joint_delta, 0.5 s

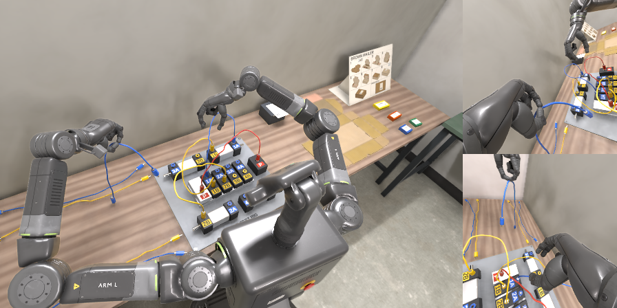R joints 104 24 -74 76 110 -74 7, 510 7 1151, -25 18 -95, 59 81 0, 45, tips 15 17 124, 24 77 126, 7 77 125, -10 40 66, -22 39 60. L joints 124 76 -93 94 123 -64 -15, 474 332 1196, 18 -31 -93, -75 57 -33, 0, tips 18 -39 107, 20 -52 109, 7 -45 63, -10 -43 56, -22 -42 51. Torso joints 275. Base. Camera -171 291 1863, 56 -32 -76, -39 -92 10

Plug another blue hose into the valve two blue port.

R499501500501500501500501t500500501i500500500m500500500r500500500l500500500 L546443554448607451463500t500492495i501509494m500500501r500501500l500500500 T501 B500500500
